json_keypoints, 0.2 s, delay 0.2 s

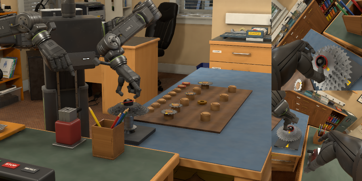R 571 -140 247, -12 27 -96, 92 39 0, 58, tips 12 -9 104, 12 87 104, 5 37 62, -8 34 55, -18 32 50. L 618 74 142, 0 0 -100, -85 -52 0, 31, tips 13 -10 91, 13 -70 92, 5 -36 63, -8 -34 56, -18 -33 50. Base. Camera 1977 -427 557, -90 35 -26, 36 93 -1
{"right": {"points": [585.0, -172.2, 361.9, 535.3, -154.7, 247.3, 607.1, -124.3, 247.3], "thumb": [12.4, -8.6, 103.8], "index": [12.4, 87.2, 104.1], "middle": [5.3, 36.6, 62.1], "ring": [-8.1, 33.6, 55.5], "little": [-18.3, 32.5, 49.6]}, "left": {"points": [618.5, 73.7, 262.1, 596.8, 60.3, 142.1, 640.0, 87.0, 142.1], "thumb": [13.0, -9.6, 91.3], "index": [13.1, -69.5, 92.0], "middle": [4.9, -36.4, 62.6], "ring": [-8.4, -33.8, 55.8], "little": [-17.8, -32.6, 50.2]}, "base": [0.0, 0.0, 0.000]}

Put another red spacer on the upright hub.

{"right": {"points": [585.0, -172.3, 361.9, 535.0, -155.0, 247.3, 607.2, -124.4, 247.3], "thumb": [12.4, -8.7, 104.1], "index": [12.5, 87.3, 104.1], "middle": [5.3, 36.6, 61.3], "ring": [-8.1, 33.6, 55.6], "little": [-17.4, 32.5, 49.2]}, "left": {"points": [618.5, 73.7, 262.1, 584.2, 52.6, 142.1, 652.5, 94.7, 142.1], "thumb": [13.9, 10.7, 103.4], "index": [12.5, -88.4, 103.6], "middle": [4.9, -36.4, 62.7], "ring": [-8.5, -33.8, 55.8], "little": [-17.1, -32.5, 49.6]}, "base": [0.2, 0.1, -0.001]}
